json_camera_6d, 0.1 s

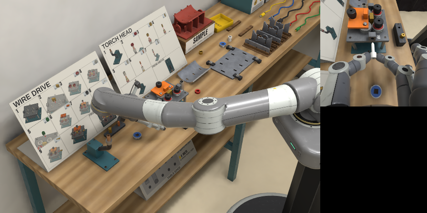R -49 12 1863, 54 11 84, 71 48 -52, 10, tips 0 -18 175, 30 95 176, 0 15 178, -30 94 176. Base. Camera 2221, 0 -74 -68
{"arm": {"position": [-0.049, 0.012, 1.863], "rotation": [0.454, -0.872, -0.181, 0.710, 0.477, -0.518], "gripper": 0.010, "thumb": [0.000, -0.018, 0.175], "index": [0.030, 0.095, 0.176], "middle": [0.000, 0.015, 0.178], "ring": [-0.030, 0.094, 0.176]}, "base": [0.000, 0.000, 0.000]}

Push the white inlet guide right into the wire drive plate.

{"arm": {"position": [-0.049, 0.013, 1.863], "rotation": [0.456, -0.872, -0.175, 0.711, 0.476, -0.518], "gripper": 0.000, "thumb": [0.000, -0.008, 0.171], "index": [0.030, 0.095, 0.176], "middle": [0.000, -0.002, 0.171], "ring": [-0.030, 0.094, 0.176]}, "base": [0.000, 0.000, 0.000]}
